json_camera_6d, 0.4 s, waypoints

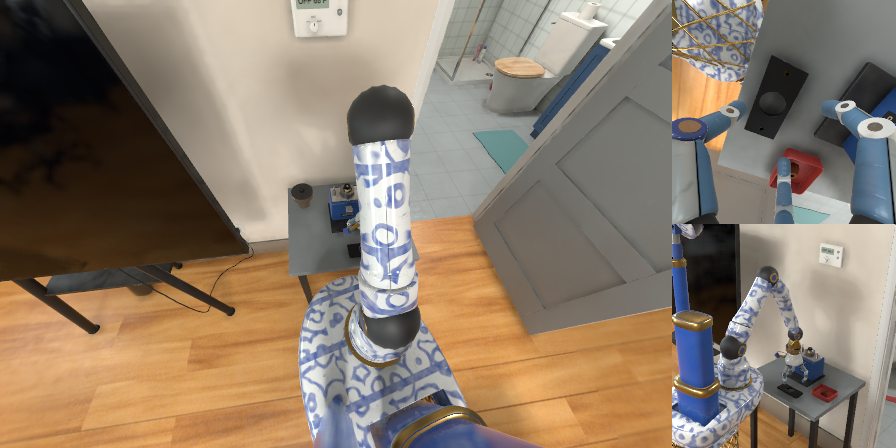R 110 47 850, 0 56 83, -5 -83 56, 94, tips 0 -55 147, 48 27 147, -48 28 147. Base. Camera 1477, 0 -56 -83
{"arm": {"position": [0.110, 0.047, 0.850], "rotation": [-0.999, 0.045, -0.030, -0.054, -0.827, 0.560], "gripper": 0.094, "thumb": [0.000, -0.055, 0.147], "index": [0.048, 0.027, 0.147], "middle": [-0.048, 0.028, 0.147]}, "base": [0.000, 0.000, 0.000]}

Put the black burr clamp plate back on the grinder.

{"arm": {"position": [0.112, 0.086, 0.898], "rotation": [-0.990, 0.117, -0.079, -0.141, -0.820, 0.555], "gripper": 0.094, "thumb": [0.000, -0.054, 0.147], "index": [0.048, 0.027, 0.147], "middle": [-0.048, 0.028, 0.147]}, "base": [0.000, 0.000, 0.000]}
